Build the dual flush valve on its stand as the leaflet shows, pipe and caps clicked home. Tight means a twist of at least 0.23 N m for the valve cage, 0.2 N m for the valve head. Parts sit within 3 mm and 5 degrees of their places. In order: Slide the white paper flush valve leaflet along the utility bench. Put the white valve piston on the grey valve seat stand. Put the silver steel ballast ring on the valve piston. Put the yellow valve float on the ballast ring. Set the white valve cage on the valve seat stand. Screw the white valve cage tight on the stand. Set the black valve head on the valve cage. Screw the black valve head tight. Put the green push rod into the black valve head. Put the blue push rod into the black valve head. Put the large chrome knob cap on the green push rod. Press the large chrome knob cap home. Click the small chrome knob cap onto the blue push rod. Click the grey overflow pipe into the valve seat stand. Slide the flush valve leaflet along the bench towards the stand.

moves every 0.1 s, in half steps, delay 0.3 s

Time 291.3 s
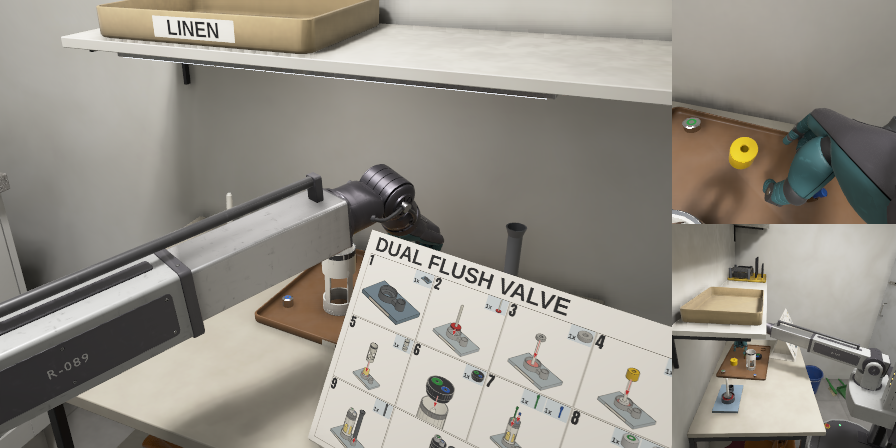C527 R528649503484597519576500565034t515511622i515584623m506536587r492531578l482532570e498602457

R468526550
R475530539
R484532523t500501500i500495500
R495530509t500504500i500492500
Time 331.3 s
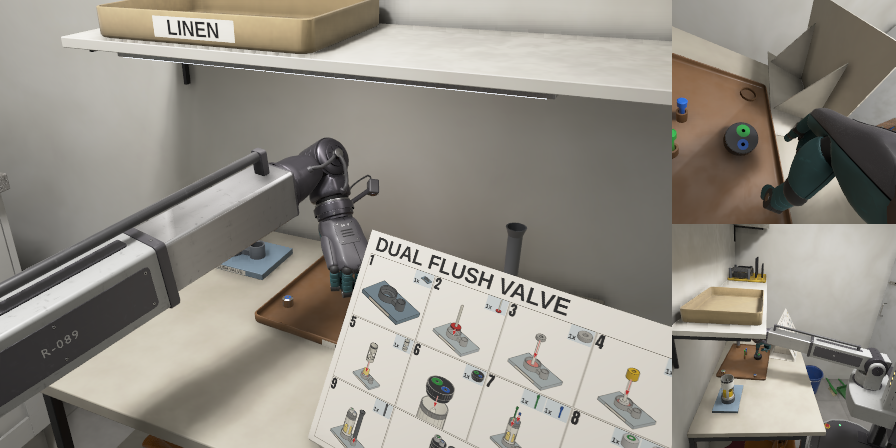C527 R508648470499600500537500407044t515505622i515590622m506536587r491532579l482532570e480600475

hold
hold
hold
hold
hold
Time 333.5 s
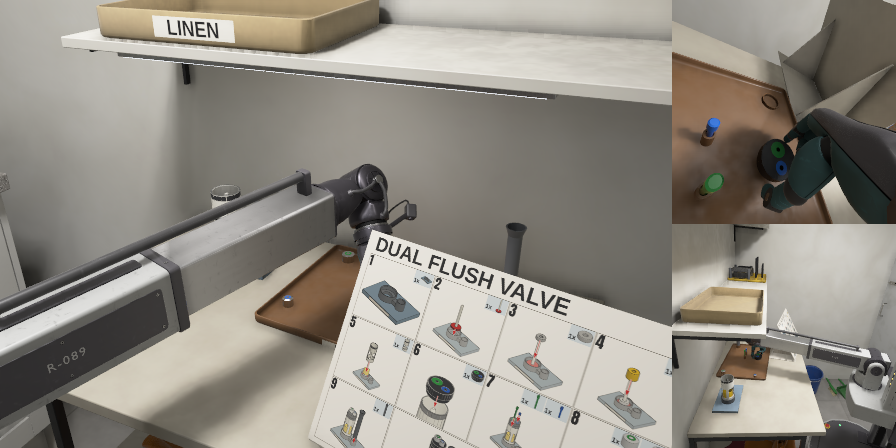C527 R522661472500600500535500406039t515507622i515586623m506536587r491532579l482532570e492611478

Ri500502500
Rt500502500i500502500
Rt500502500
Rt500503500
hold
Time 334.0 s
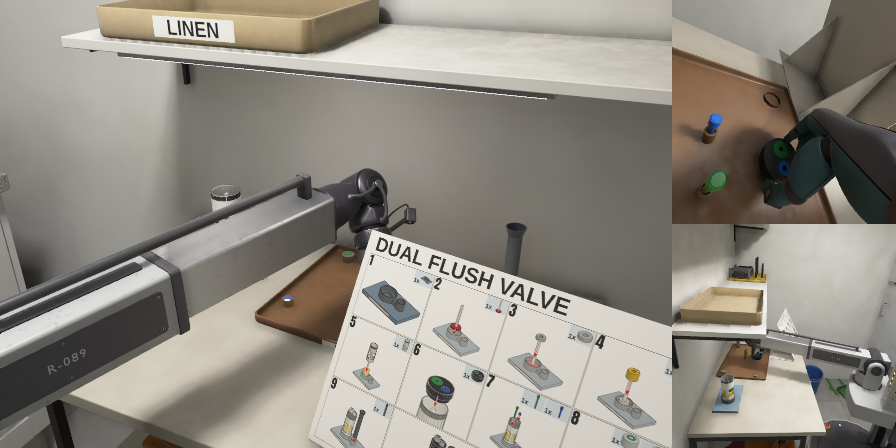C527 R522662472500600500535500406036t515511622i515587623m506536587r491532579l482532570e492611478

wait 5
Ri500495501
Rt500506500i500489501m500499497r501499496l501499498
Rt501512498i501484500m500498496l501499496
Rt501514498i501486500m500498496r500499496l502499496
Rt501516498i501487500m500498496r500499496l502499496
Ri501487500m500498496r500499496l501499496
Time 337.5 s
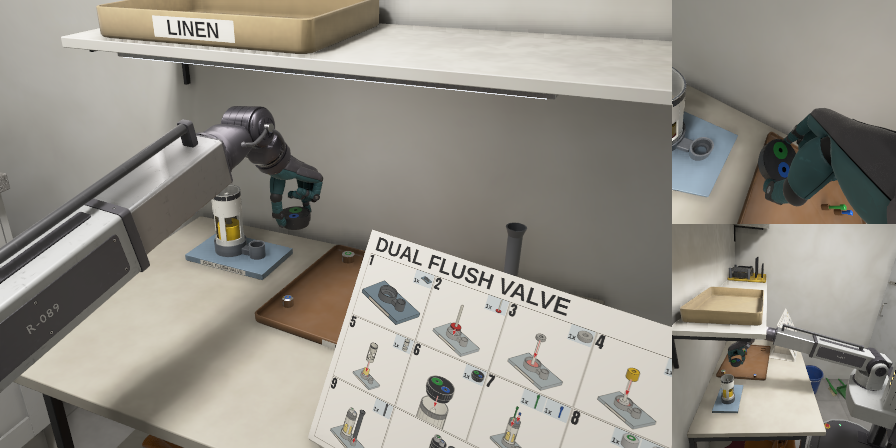C527 R475632527501600499554500584030t515512622i515581623m507532570r492528565l483531557e451586481

R452474559500430503500
R456476554500434503500
R463478547500444503500
R472482537500456503500
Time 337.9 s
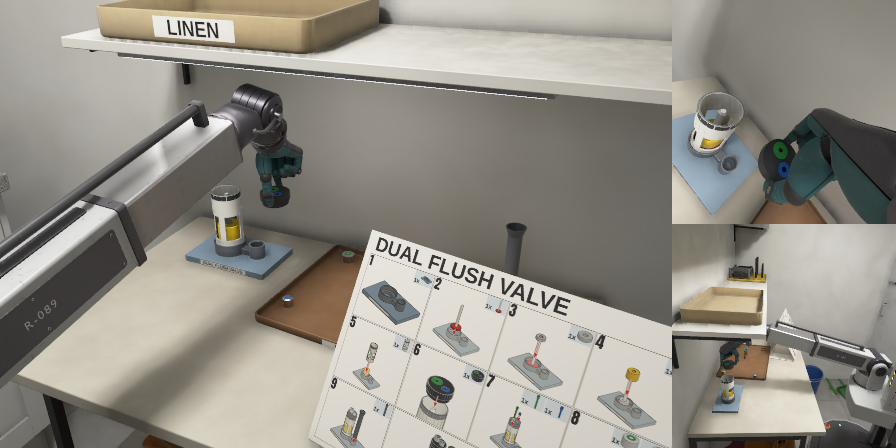C527 R464627540501600500505500600030t515512622i515581623m507532570r492528565l483531557e455581492

R481488526500470503500
R492494512500486503500
hold
R501498499501500501500
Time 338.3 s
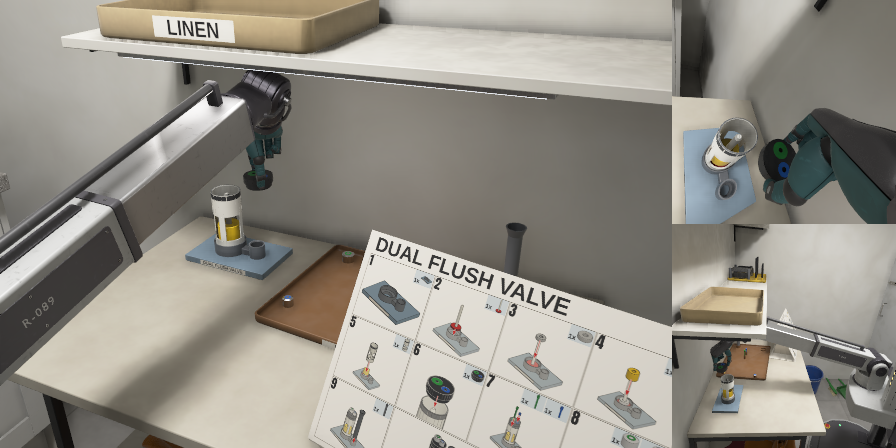C527 R457623549501600500469500595030t515512622i515581623m507532570r492528565l483531557e458577502

hold
hold
hold
hold
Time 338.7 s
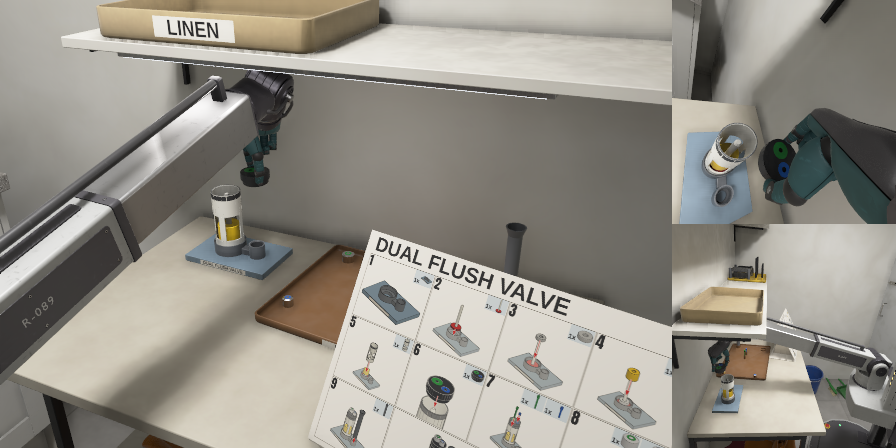C527 R456623550500600500465500594030t515512622i515581623m507532570r492528565l483531557e458577503

R481500491500496500500
R460500485500494500500
R445500480500492500500
R444500479499490501500
R455500481499492501500
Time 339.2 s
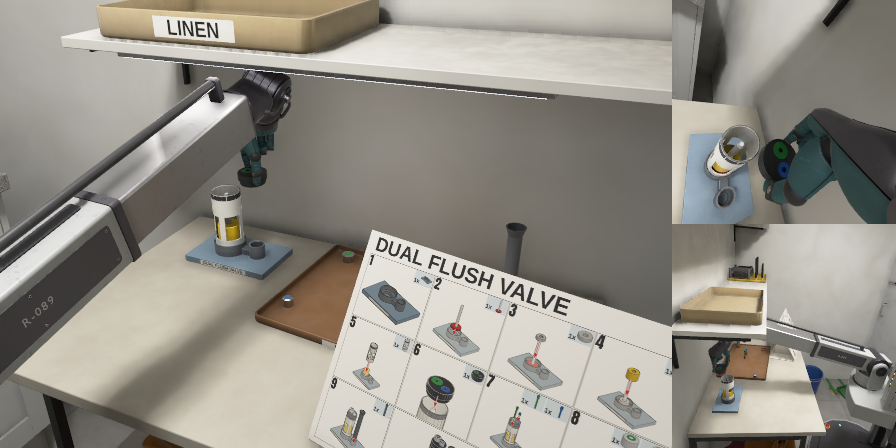C527 R451623548500600500463500593030t515512622i515581623m507532570r492528565l483531557e455577501

R470504489500496500500
R484510494500498500500
R496514496
R501514499
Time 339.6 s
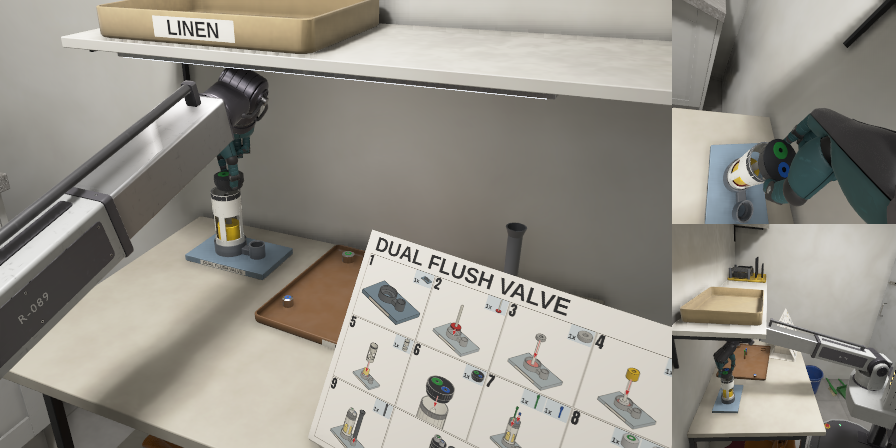C527 R442623545500600500458500591030t515512622i515581623m507532570r492528565l483531557e447578498

R503512500
R503508500
hold
hold
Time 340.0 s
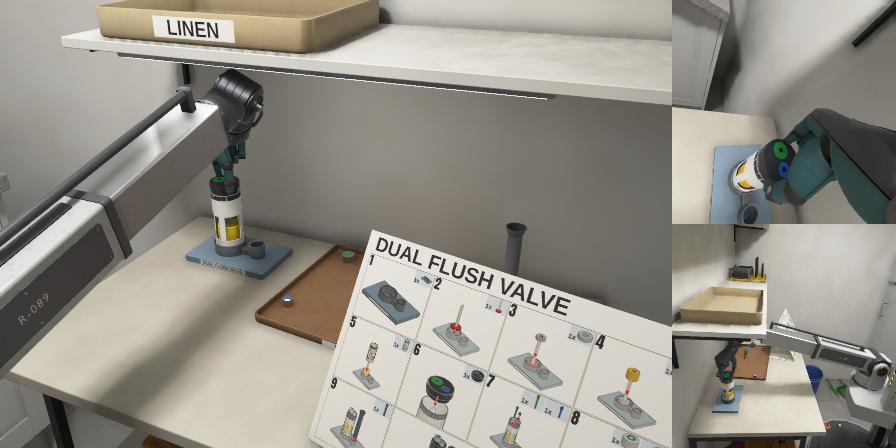C527 R441626545500600500458500591030t514512622i515581623m507532570r492528565l483531557e446580498

R501500499501520501500
R503500500501542501500
R503502500500570500500t502515498i501489500r500501498l501500500
R501502499500590500500
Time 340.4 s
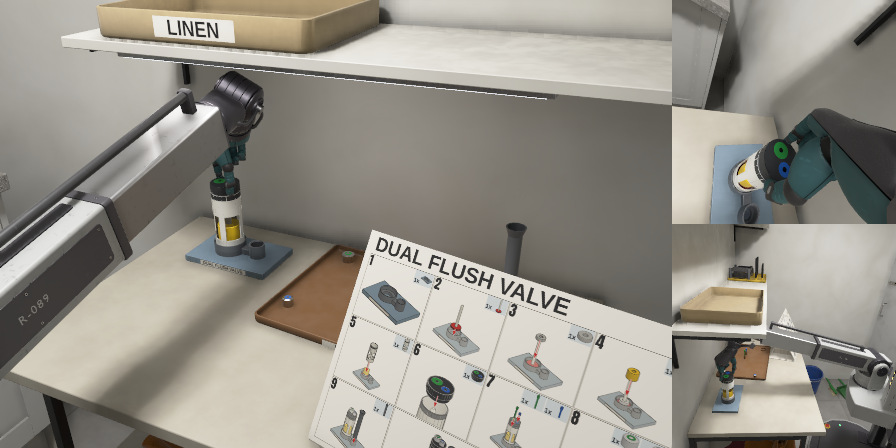C527 R441626545500600500462500593030t514512622i515581623m507532570r492528565l483531557e445581498

R501500499501602499500
R501500499501610499500
R501500499501614499500
R501500499501614499500
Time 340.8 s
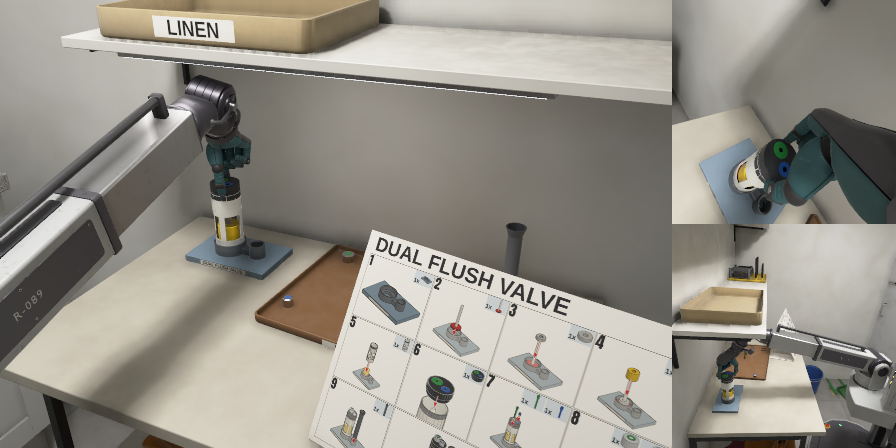C527 R441627545499600499521501598030t514512622i515581623m507532570r492529564l483531556e431581494

R500500500501614499500
R500500500501614499500
R500500500499616499500
R500500500499614499500
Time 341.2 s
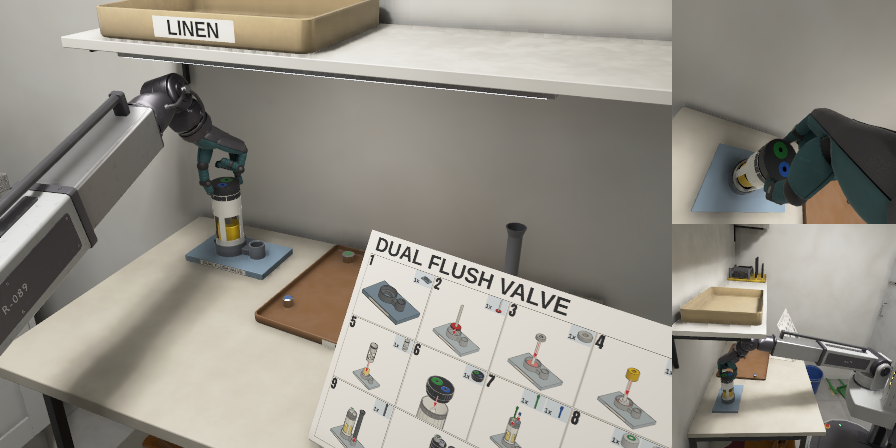C527 R441627545499600500585501552030t514512622i515581623m507532570r492529564l483531556e415581503

R501500501499608499500
R500500500499596499500t502512498i500492500
R500500500500556500500t501504500i500497500r500500499
R501500499499514501500t500499500i500501500r500500501
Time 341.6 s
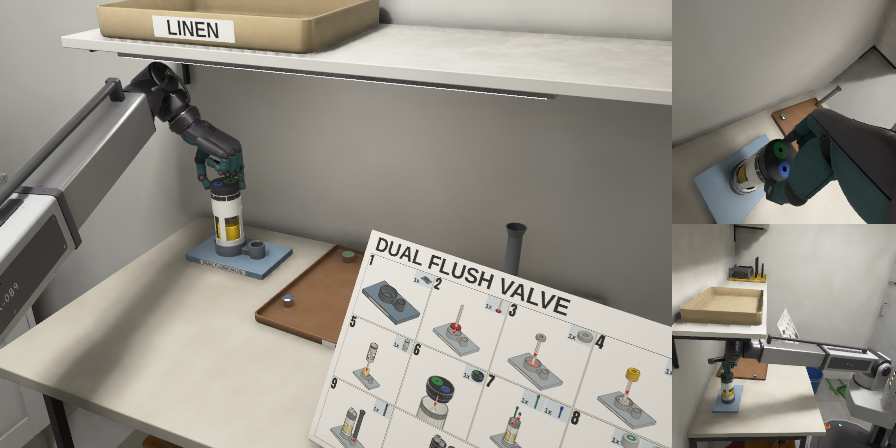C527 R441627544500600501597500474030t514512622i515581623m507532570r492529564l483531556e410581523

R501500499499494501500r499500500
R503500500500488500500t500499500r500500499
R503498500500474500500t500499500i500501500r500500499
R503498500500456500500t500497500i500503500
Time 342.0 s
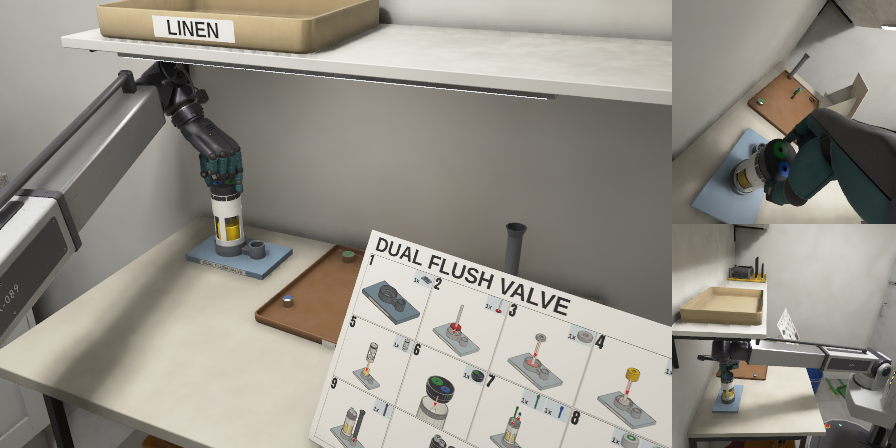C527 R441627544500600500589500454032t514511622i515583623m507532570r492529565l483531556e412580529

R501500499500432500500t500497500
R501500499500412500500t500497500m500500502r500500501l500500501
R503500500500396500500m500501508r499501507l500499505
R503500500500390500500i500501500m500502511r499501506l499501507
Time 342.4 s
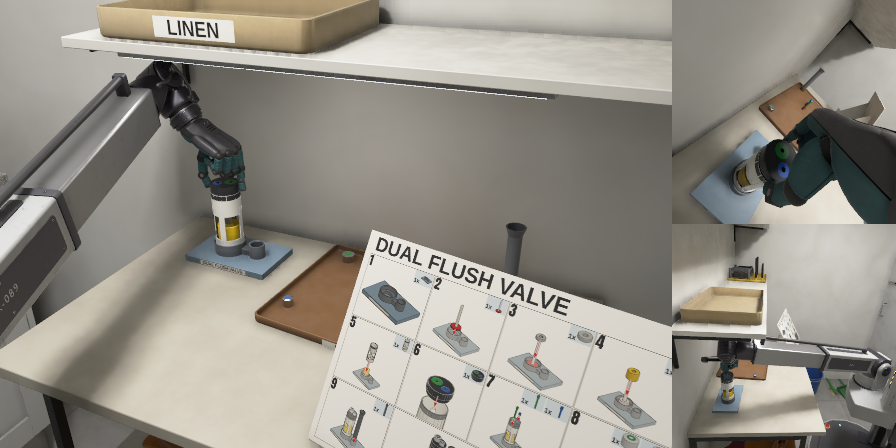C527 R441627545499600500599501483036t514508622i515586623m507532570r493529565l483531556e410581521

R503500500501388499500t501500500m500502511l499501510
R501500499503386500500i500501500m500503508r500501503l499501508
R503500500501386501500i500501500m500502506r500501503l500501504
R503500500501386501500t500502500i500497500m500502504r499501506l500501505
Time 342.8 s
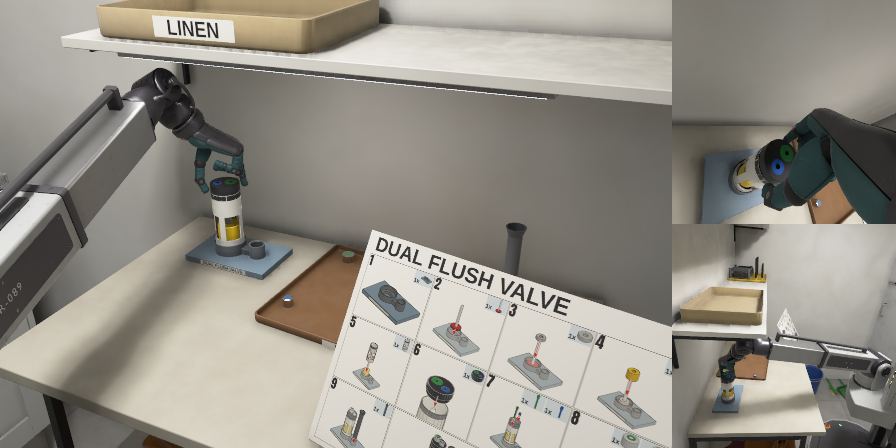C527 R441627545500600499582501557039t514506622i515587623m507534580r492530571l482531563e416581502

R501498501501386501500t500505500i500496501
R503498500501386501500t500504500i500495501
R503498500500388503500i500494500
R503500500500392503500t500497500
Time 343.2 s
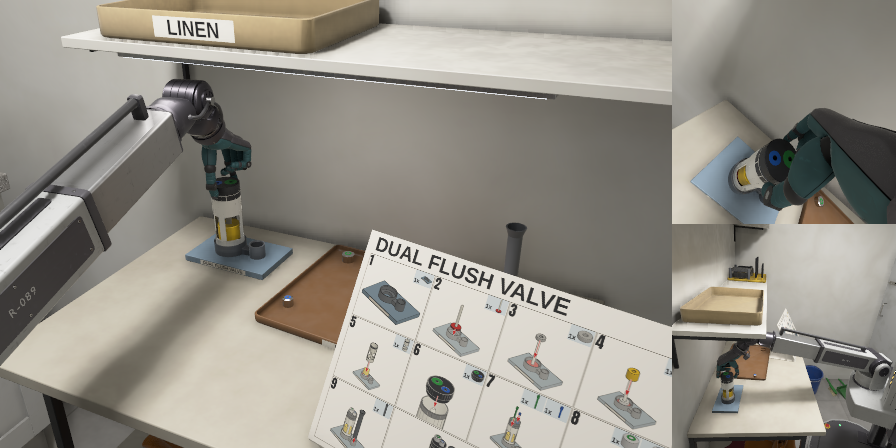C527 R441627545501600499515501599037t515508622i515585623m507536586r491531577l482532569e432581494

R503500500502418504500t500498500i500501500
R501498499500444503500t500505499i500497500m500499499r500500498l501500499
R501498499500472503500t500511499i500491500m500498496r501499496l502499497
R501500499499494501500t501516498i501484499m500498496l502499496
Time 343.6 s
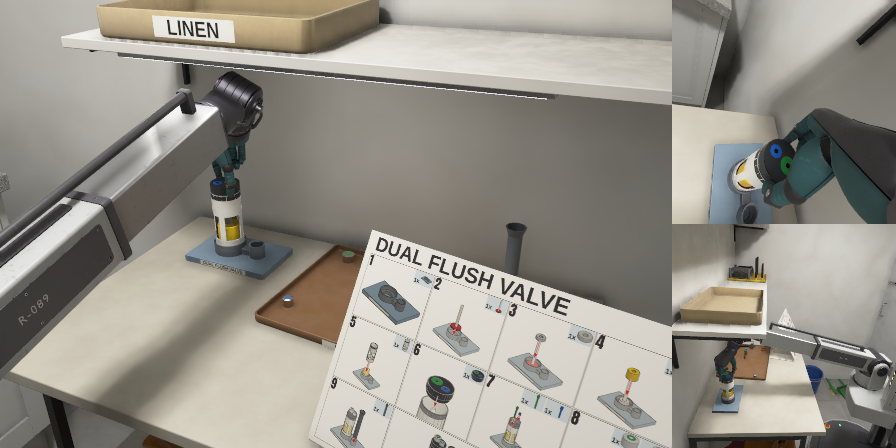C527 R441627545501600500445500584036t515508622i515581623m507536587r491531578l481532570e449581501

R501500499499520501500m500498496r500499496l502500496
R503500500499542501500t500515498i502485499m500498496r500499496l502500496
R503500500500568500500i501485499m500498496r500499496l501499496
R503500500500590500500m500499496r500499496l501499496
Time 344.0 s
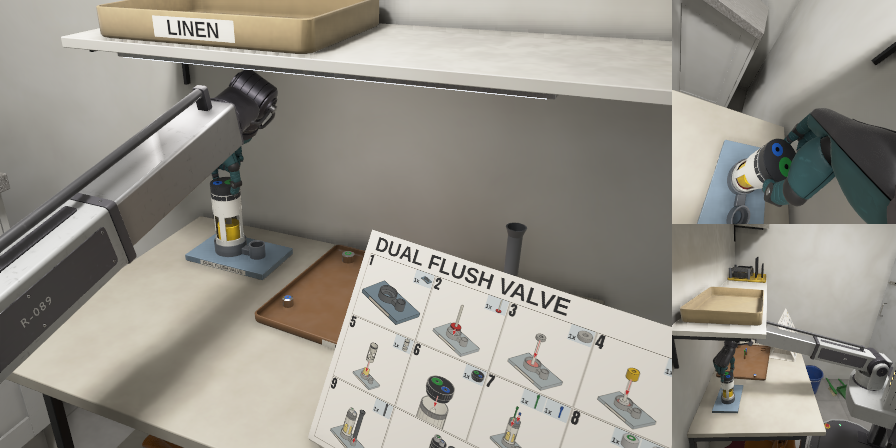C527 R441627545500600500440500580031t515511622i515580623m507534583r492530575l483531566e450581502

R503500497501604501500m500499496r500499496l501499496
R503500500503610500500m500499496r500499496
R503500500501614499500t502514498m500499496r500499496l500500498
R503500500501614499500m500499496r500499496l500501498
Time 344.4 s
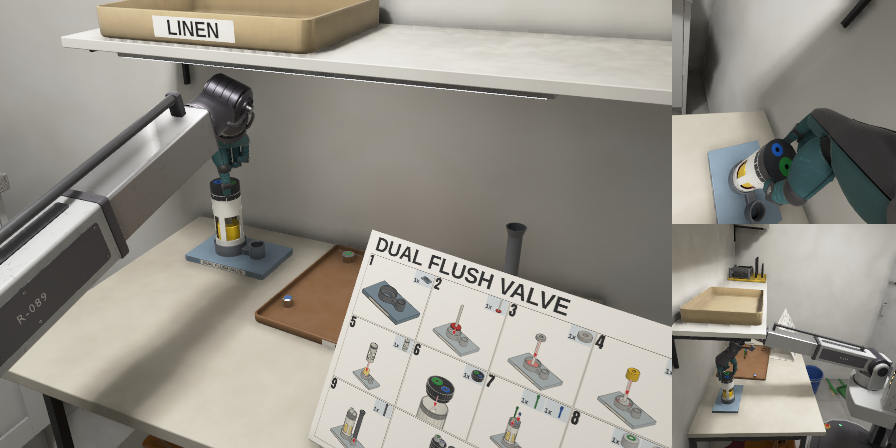C527 R441627545499600499495501600030t514512622i515580623m507532578r492529571l484530561e438581495

R503500500501612499500
R503500497500614497500m500500497r500500497l500501499
R501498499499614499500
R503498500499616499500
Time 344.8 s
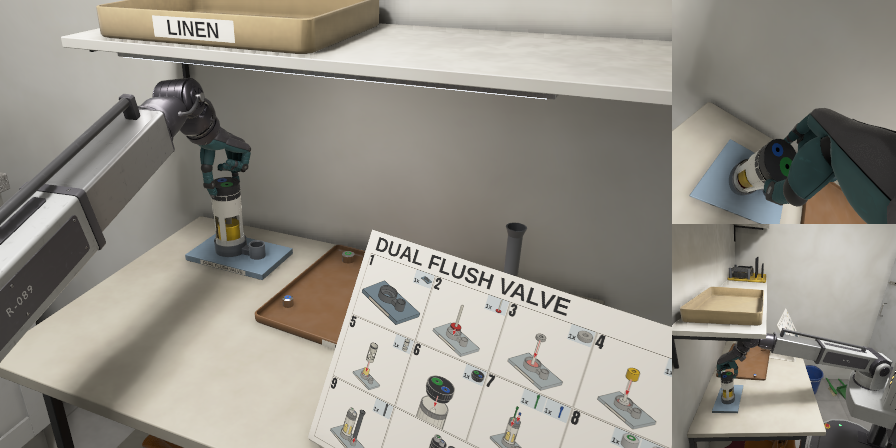C527 R441627545499600500569501572029t514512622i515580623m507531573r492528567l483530558e420581498

R501500499499616499500t502514498m500501498r500501498l501500500
R501498499499610499500
R501498499499590499500
R500498500499568499500
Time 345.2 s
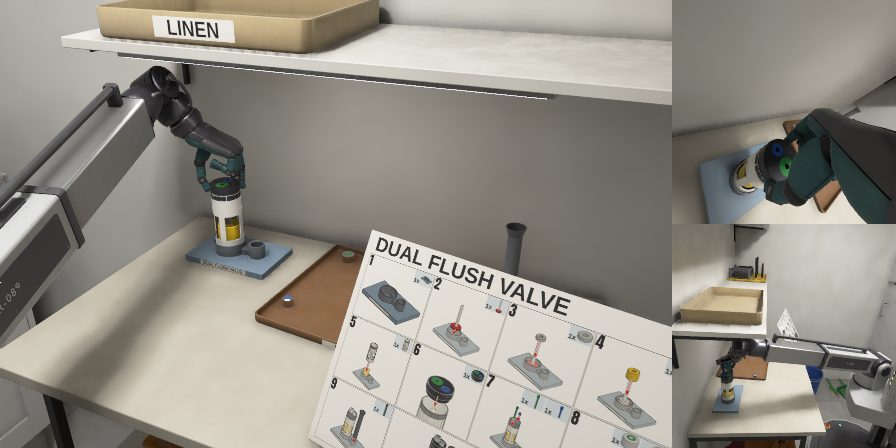C527 R441627544499600501600501498029t514512622i515581623m507532571r492528565l483531557e410581516

R500498500497538500500
hold
hold
R501498499500496500500t502510499i501488500
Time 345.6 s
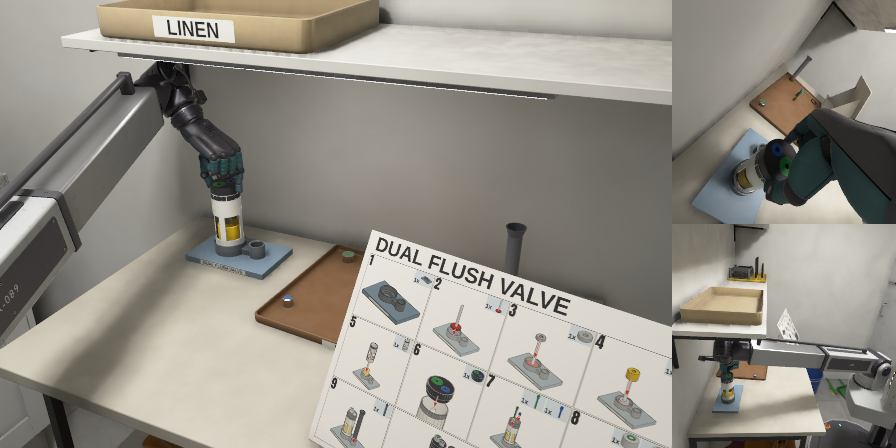C527 R441627544500600501587500451030t514512622i515581623m507532570r492529565l484531557e412581530

R503498500500494500500t501504500i500496500
R503498500500492500500t499500500i500501500r500499500
R503498500500488500500t499499500r500499500
R501500499500472500500r500501500
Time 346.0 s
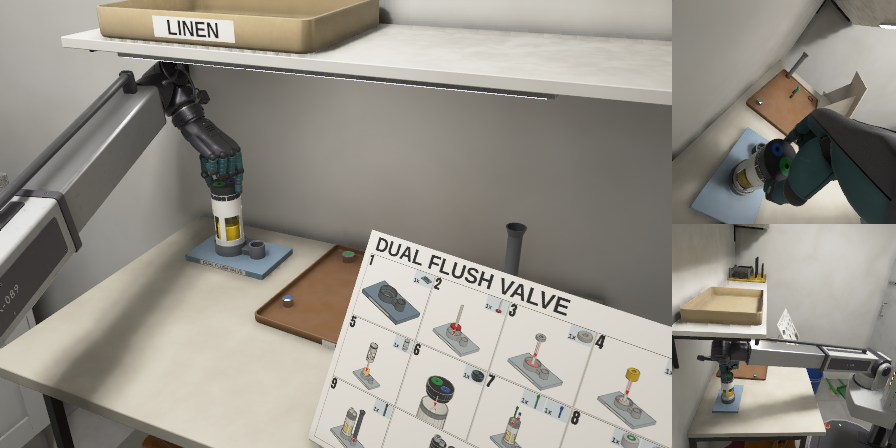C527 R441627544500600500588500452030t515512622i515581623m507532570r492529565l484531557e412581530

R501500499500456500500t499499500i501500500r500501500
R503500500500432500500t499497500i500502500
R503500500500412500500t500494499i500507499m500501505r499500503l500500502
R501500499500398500500t501496499i500506499m500502509r499501505l499500505
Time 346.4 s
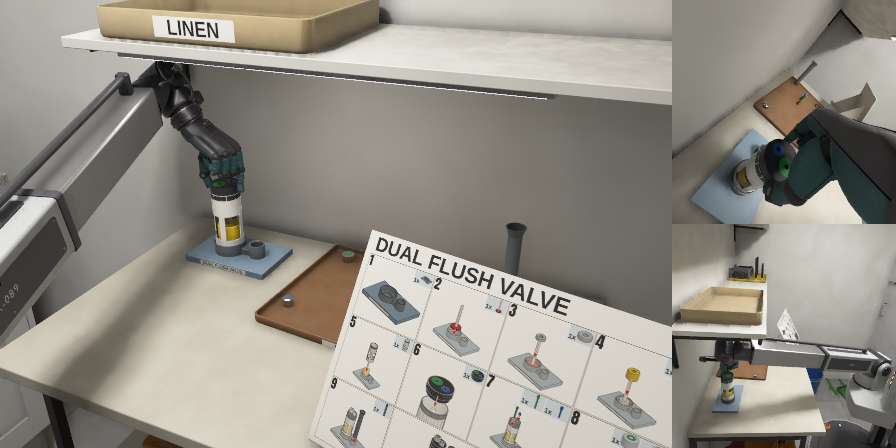C527 R441627544500600500595500470033t514510622i515583623m507532570r493529566l484531557e410581524

R503500500500390500500t501499500i500503500m500502509r499501506l499501510
R503500500501388501500m500503509l499500506
R503500500501386501500m500502508r500501503
R503500500503388500500t500501500m499502507r500501503l500501502
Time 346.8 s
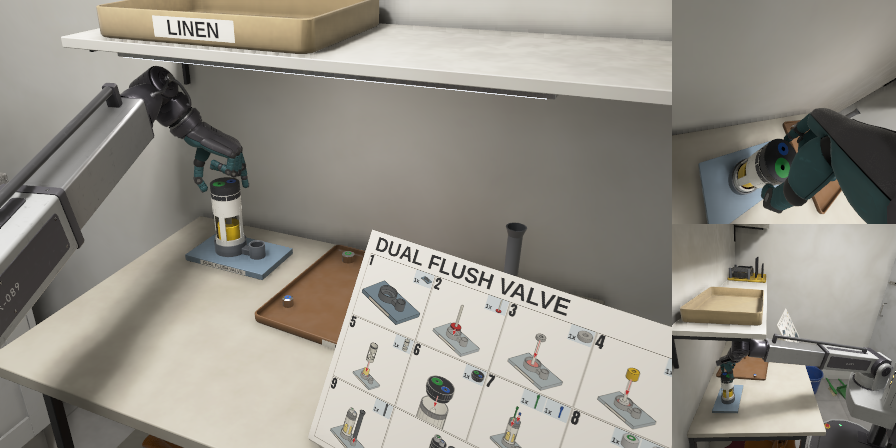C527 R441627545500600499592501539041t515505622i515589622m507534577r492530571l483531562e413581507

R503500500503388500500i500498500r500501505l500502506
R501498499501386501500t500503500i500495501
R503498500500386503500t500503500i500494501m500500501
R503500500500386503500t500503500i500493501
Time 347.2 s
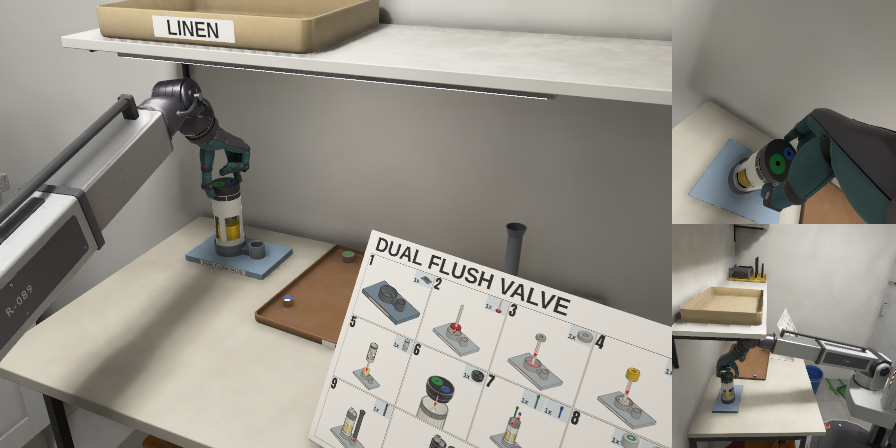C527 R441627545501600499535501594041t515506622i515588622m506536586r492531575l482532567e427582494

R503500500500392503500t500502500
R501498499500418503500t500502500i500499500
R501498499500446503500t500499500i500502500
R503500497500474503500t500504499i501497500m500500498r500500498l501500499
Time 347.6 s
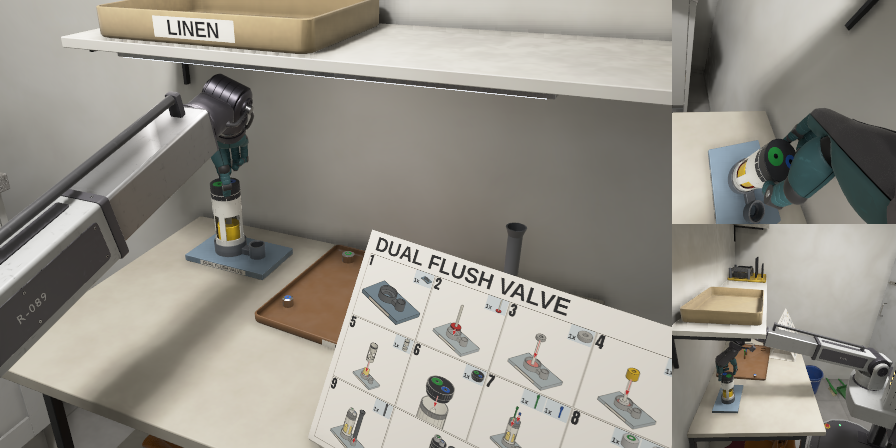C527 R441627545501600500457501590035t515509622i515582623m506536587r492531578l482533570e446581499

R503500500500494503500t500510499i501490500m500498496r500499496l501499496
R503500500499518501500t501514499i501486500m500498496
R503500500499542501500m500498496r500499496l501499496
R501500499500568500500t501515498i500486499m501498496r500499496l501500496
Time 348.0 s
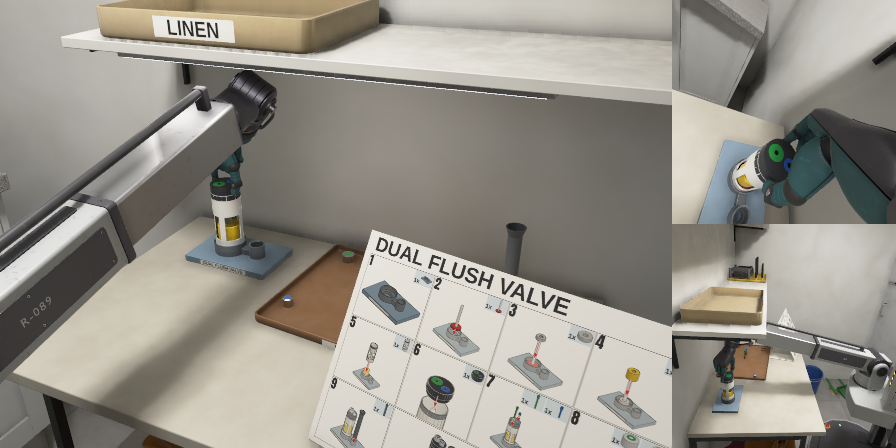C527 R441627545500600501437500578032t515511622i516580623m506535584r492531576l482532568e451581503

R503500497500588500500m501498496r500499496
R504500498500602500500m500499496r500499496l501500496
R503500500503612500500m500499496r500499496l501500496
R503500500503614500500t502513498m500499496r500499496
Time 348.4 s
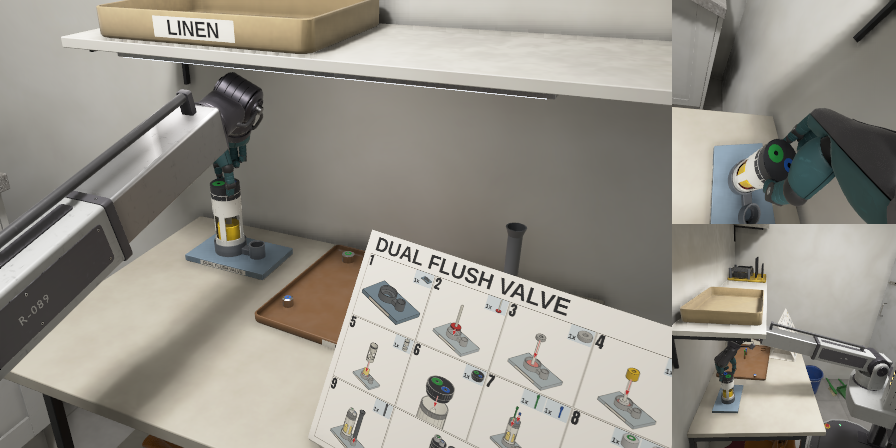C527 R441627545500600499476501597030t515512622i515580623m507533580r492530572l483532563e442581496

R504500498501614499500m500499496r500499496l500500496
R503498500500612497500m500499496r500499496
R501498499500614497500
R503498500501614499500t501513498m500500497r500500497
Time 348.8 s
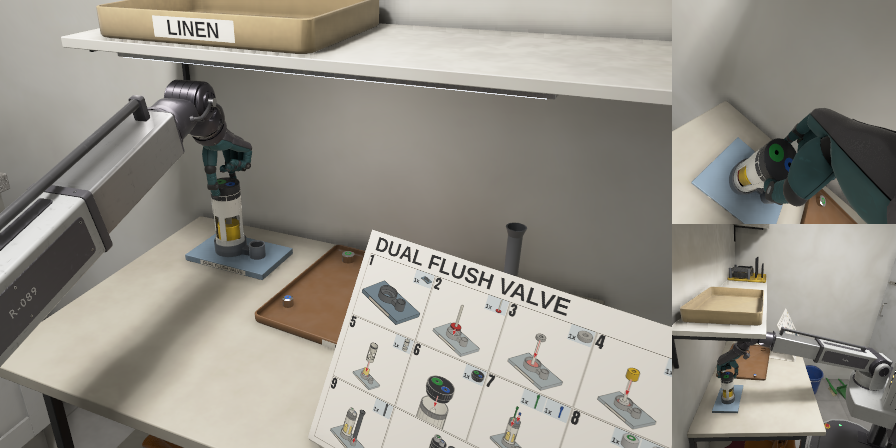C527 R441627545499600500553501584029t515512622i515581623m507532575r492528568l483532559e424582496

R503498500501616499500
R501498499499614499500
R501498499499610499500m500501498r500501498
R501498499499592499500
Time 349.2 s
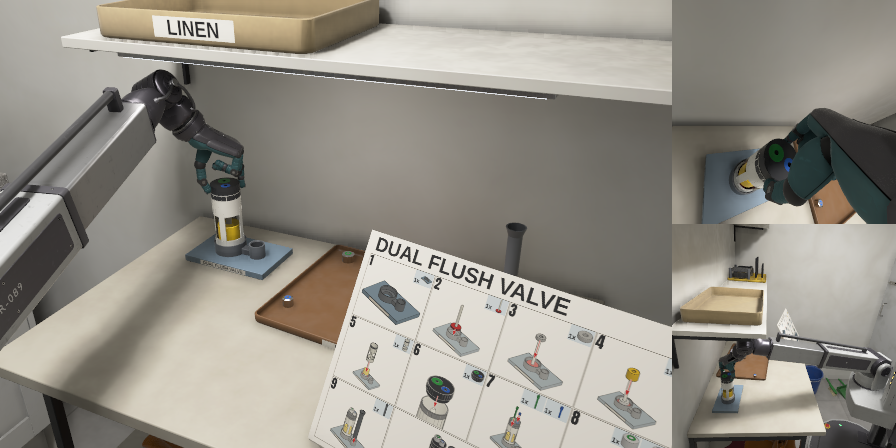C527 R441627544499600501598501519029t515512622i515581623m507532572r492528565l483532557e411581511

R501498499499568499500t501510499i501489500
R501498499497534500500t500503500i500496500m500500501r500499500
R503498500497506500500t500499500i500501500r500499501
R503498500499492501500m500499501
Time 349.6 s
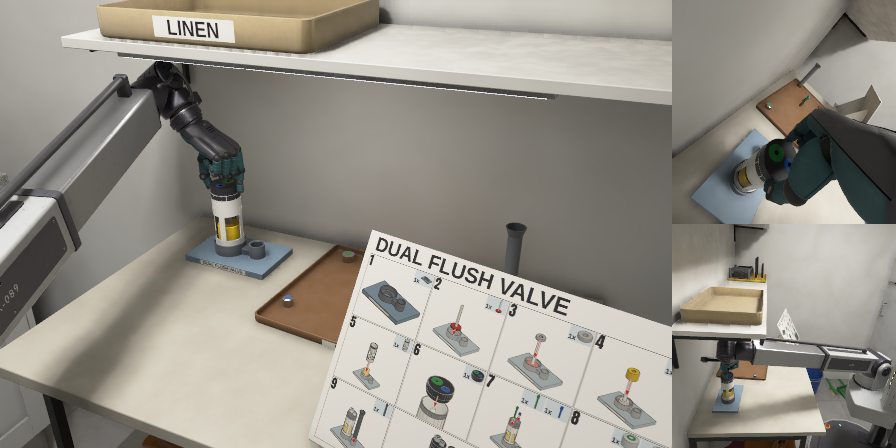C527 R441627544500600501589500455030t514512622i515581623m507532570r492529564l483532556e411581528

R501498499500488500500t500499500i500501500
R501498499500474500500
R503500500500456500500t500497500i500503500
R503500500500432500500t500495499i500505499m500501505r500500503l500499504
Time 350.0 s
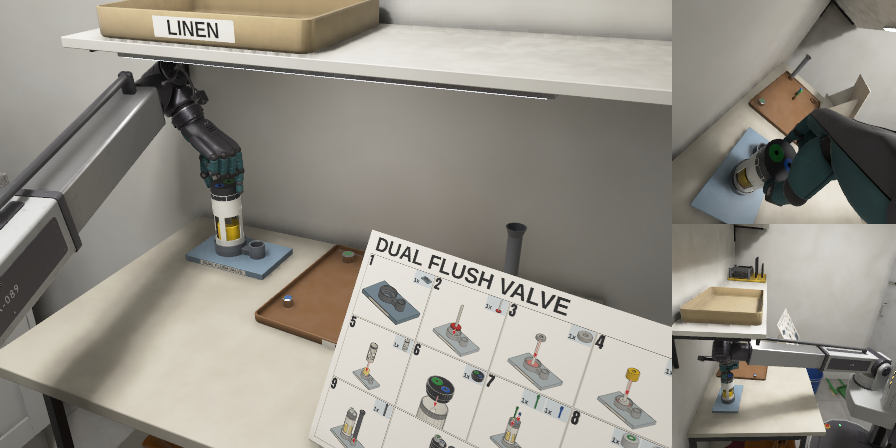C527 R441627544500600500590500456032t515510622i515583623m507532571r492528565l483531557e411581528

R503500500500412500500t500496500m500502509r499501506l500500504
R501500499500398500500t500499500m500502510l499500507
R503500500500390500500m500503509r499503507
R503500500501386499500m499503507l500501508
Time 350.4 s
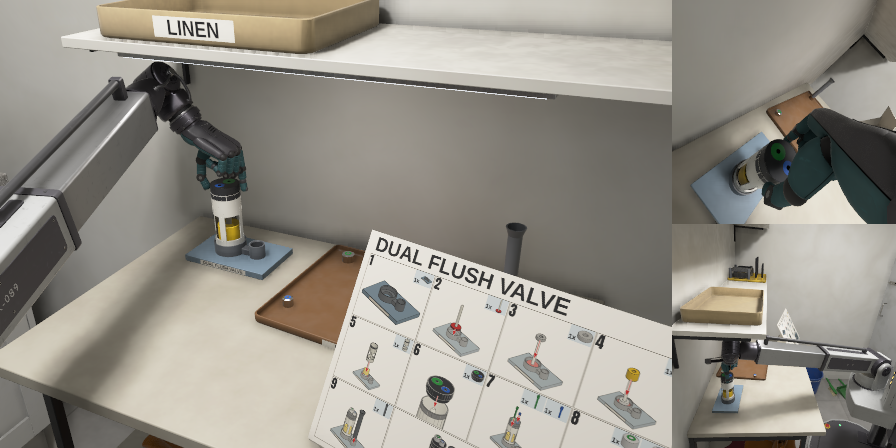C527 R441627545499600500600501500039t515506622i515587622m507532575r492528568l483531559e410581516

R501500501503386500500m499502505r500502505l500501506
R501500499501386501500l500501505
R503500500501386501500i500498500m500501502r500501502l500501504
R503498500501388501500t500504500i500495501
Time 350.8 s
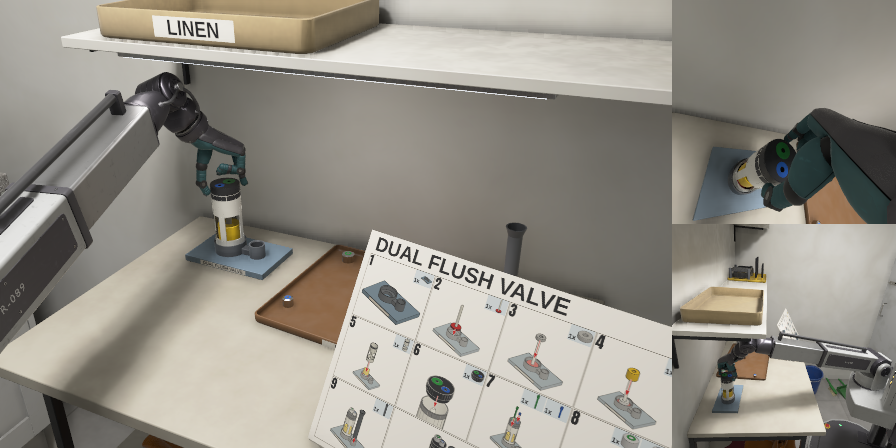C527 R441627545500600499569501572041t515506622i515588622m506536585r491531576l482532567e419582499

R503498500501386501500i500494501
R501498499500386503500i500493501
R501500501500392503500
R503500500500418503500t500501500i500502500
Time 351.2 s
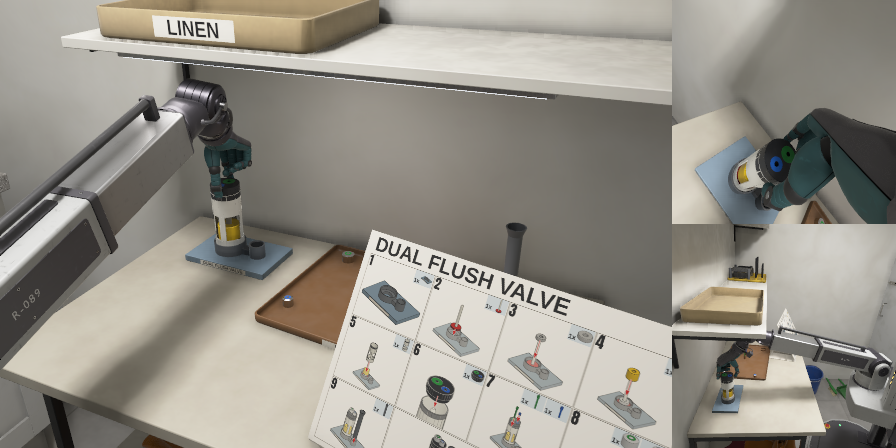C527 R441627545501600499494501600036t515509622i515584623m506536587r491532578l482532570e437582495

R501500499500448503500t500500499i501500500
R501498499500474503500t500506499i501495500m500499497r500499497l501500498
R503498500500494503500t501511499i501488500m500498496r500499496l501499496
R503500500499518501500t500512499i500488500m500498496l502499496
